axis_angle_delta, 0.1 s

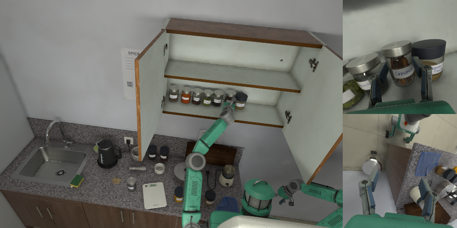R 402 -307 1054, -1 35 -94, 1 94 35, 91. L 764 97 1625, 99 -17 0, -17 -99 0, 58. Base. Camera -565 404 2448, 80 5 -60, 11 -99 6

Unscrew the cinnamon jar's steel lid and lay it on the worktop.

right position: 0.0 0.1 0.0; rotation: 0.63 0.35 -0.69 3.6
left position: -3.6 0.1 0.2; rotation: 0.33 -0.92 -0.19 0.1; gripper: 4.7
base: 0.0 0.0 0.0
